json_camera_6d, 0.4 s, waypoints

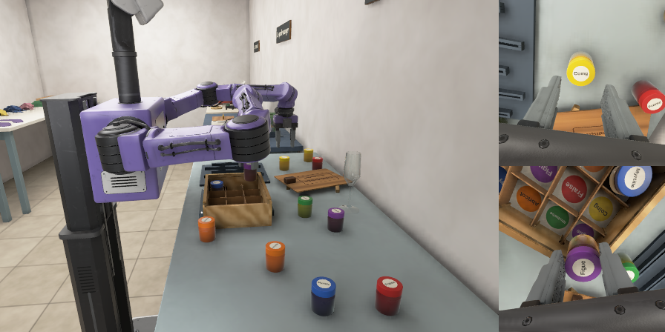R -3 -7 1077, 1 95 30, -77 -18 61, 43. L 151 -93 1378, 2 95 30, 100 -5 9, 51. Base. Camera 434, -1 -95 -30
{"right": {"position": [-0.003, -0.007, 1.077], "rotation": [-0.637, 0.240, -0.732, -0.771, -0.182, 0.611], "gripper": 0.043}, "left": {"position": [0.151, -0.093, 1.378], "rotation": [-0.096, -0.298, 0.950, 0.995, -0.046, 0.086], "gripper": 0.051}, "base": [0.000, 0.000, 0.000]}

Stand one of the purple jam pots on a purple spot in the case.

{"right": {"position": [-0.002, 0.014, 1.083], "rotation": [-0.637, 0.242, -0.732, -0.770, -0.184, 0.611], "gripper": 0.041}, "left": {"position": [0.151, -0.093, 1.378], "rotation": [-0.096, -0.297, 0.950, 0.995, -0.046, 0.087], "gripper": 0.051}, "base": [0.000, 0.000, -0.001]}
